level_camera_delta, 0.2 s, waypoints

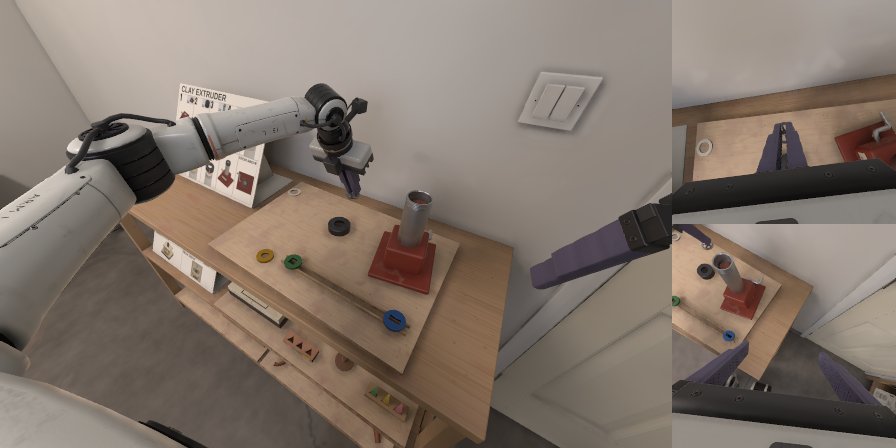R 292 220 157, 7 92 38, 98 0 -18, 128. L 46 363 562, 25 89 39, 84 0 -55, 9. Base. Head 21 41. Camera 461, 0 65 76, 100 0 0

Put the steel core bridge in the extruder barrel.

R500500500 L515461477500500500491 B500500500 E500500
